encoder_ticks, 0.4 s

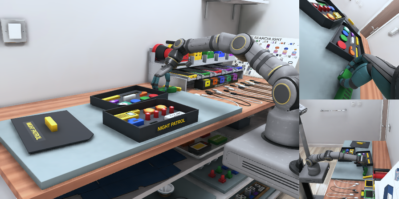R joints 22 58 31 49 12 71 -84, 612 27 48, 0 0 -100, 25 97 0, 29, tips 13 18 104, 18 60 105, 3 59 105. Torso joints 480. Base. Camera -230 896 360, 70 -66 -29, -68 -73 4
2295,2706,2398,2601,2181,2860,1090,29,13,18,104,18,60,105,3,59,105,480,0,0,2048

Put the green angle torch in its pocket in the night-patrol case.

2299,2700,2397,2613,2183,2852,1092,11,15,40,99,17,44,101,4,51,103,480,0,0,2048
